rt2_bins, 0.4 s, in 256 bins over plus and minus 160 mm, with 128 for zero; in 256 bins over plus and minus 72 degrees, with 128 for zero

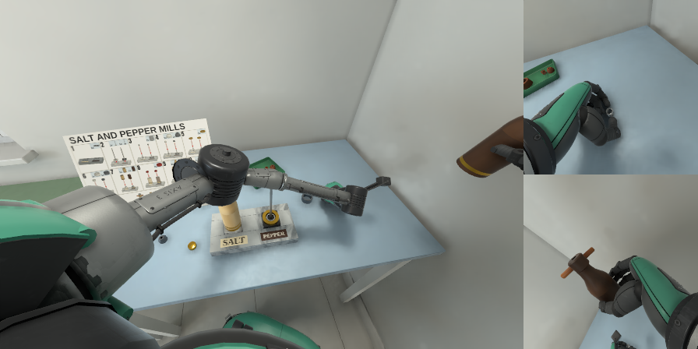R 486 -268 352, 70 70 -14, 71 -70 0, 47, tips 15 14 124, 21 75 126, 4 75 126, -13 73 122, -28 90 109. L 576 -78 -1, 24 -29 -93, -77 -64 0, 12, tips 17 -28 107, 18 -67 107, 6 -43 74, -10 -40 66, -21 -39 60. Base. Head 21 40. Camera 113 31 530, 66 28 -70, 36 -93 -3

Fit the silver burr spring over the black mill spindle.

0 128 128 128 128 128 128 171 128 128 128 128 128 128 128 128 128 128 128 128 128 128 128 128 128 127 128 128 128 220 128 128 128 128 128 128 128 128 128 128 128 128 128 128 128 128 128 128 128 128
